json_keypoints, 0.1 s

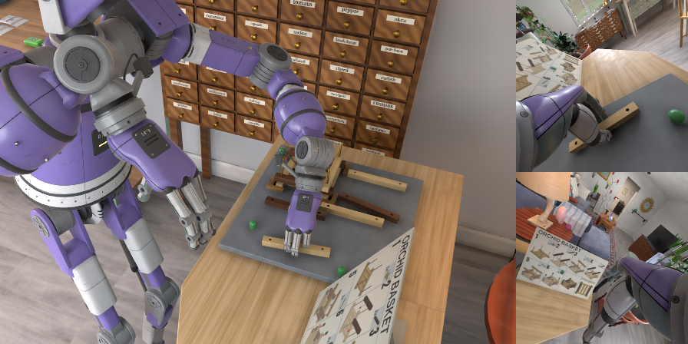R 491 -219 434, 0 0 -100, 100 0 0, 96, tips 15 -12 123, 21 106 124, 4 106 125, -13 107 122. L 468 167 32, 0 0 -100, -40 92 0, 18, tips 15 -30 125, 23 -62 126, 7 -64 126, -10 -40 66. Base. Camera 882 -581 927, -45 64 -63, 81 59 3
{"right": {"points": [491.2, -219.3, 554.0, 433.3, -219.1, 433.9, 549.3, -219.0, 434.0], "thumb": [14.9, -12.0, 123.1], "index": [21.1, 105.6, 124.2], "middle": [3.9, 106.3, 125.3], "ring": [-12.6, 106.7, 121.6]}, "left": {"points": [467.9, 167.3, 152.2, 460.0, 184.5, 32.2, 475.2, 149.6, 32.2], "thumb": [15.5, -30.0, 124.6], "index": [23.5, -62.5, 125.9], "middle": [6.7, -63.6, 125.7], "ring": [-9.9, -40.3, 65.8]}, "base": [0.0, 0.0, 0.000]}

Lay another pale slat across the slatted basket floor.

{"left": {"points": [467.9, 167.3, 152.2, 463.6, 176.4, 32.2, 471.6, 157.8, 32.3], "thumb": [15.5, -35.0, 124.6], "index": [23.5, -55.4, 125.9], "middle": [6.7, -57.6, 125.7], "ring": [-9.9, -40.4, 65.5]}, "base": [0.0, 0.1, 0.000]}
